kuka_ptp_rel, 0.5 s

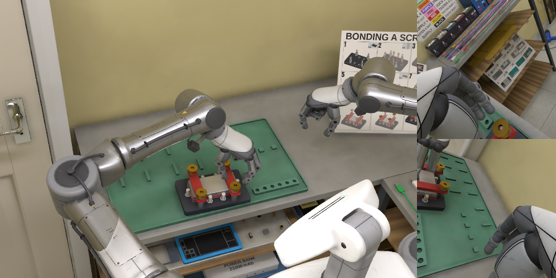R joints 83 85 -75 118 98 -48 7, 621 -290 997, 0 0 -100, 71 70 1, 27, tips 14 21 134, 16 80 135, 7 47 80, -11 43 71. L joints 85 41 -66 101 117 -65 -40, 561 -40 951, -1 -1 -100, 39 92 -1, 36, tips 14 -25 135, 26 -76 136, 7 -77 135, -11 -43 71. Torso joints 623. Base. Camera -352 408 2049, 67 -27 -69, -33 -94 5

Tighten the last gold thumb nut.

R: PTP_REL {A1 -0.07, A2 -0.11, A3 -0.04, A4 -0.15, A5 0.00, A6 0.04, A7 -0.09}
R: GRIP(26.0)
L: PTP_REL {A1 2.77, A2 8.13, A3 -10.59, A4 14.56, A5 -29.24, A6 16.28, A7 51.45}
L: GRIP(35.9)
